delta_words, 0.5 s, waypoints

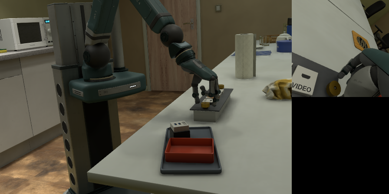R 171 254 905, 0 100 0, 71 0 -71, 29, tips 15 16 124, 15 77 126, 6 43 74. Base. Camera 318, -2 24 97, 100 8 0

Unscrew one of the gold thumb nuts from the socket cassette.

R down 6 tipaway 0 close 8t500505500i500494500m500500500 B500500500
